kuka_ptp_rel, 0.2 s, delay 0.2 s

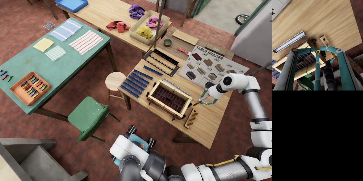R joints 112 47 -102 80 -73 95 10, 583 -232 168, -9 6 -99, -92 -38 6, 8, tips 0 -8 199, 10 6 199, -10 6 199. Torso joints 289. Base. Camera 104 23 971, 34 22 -91, 53 -85 -1

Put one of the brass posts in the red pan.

PTP_REL {A1 -0.05, A2 -0.02, A3 -0.01, A4 -0.05, A5 -0.01, A6 -0.04, A7 -0.04}
GRIP(6.8)
